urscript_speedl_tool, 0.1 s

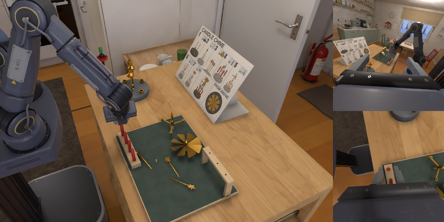R -186 705 743, -14 88 45, 96 0 30, 30. L -520 367 1195, 71 10 -70, -69 -12 -71, 110. Base. Camera 827, -1 66 75, 100 1 0

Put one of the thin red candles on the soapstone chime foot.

speedl(in_tool([-0.019, -0.008, 0.035, 0.03, 0.00, 0.01]), a=5) # right
rq_move(185) # right
speedl(in_tool([0.000, 0.000, 0.000, 0.00, 0.00, 0.00]), a=5) # left
rq_move(0) # left
set_base([0.000, 0.000, 0.00])
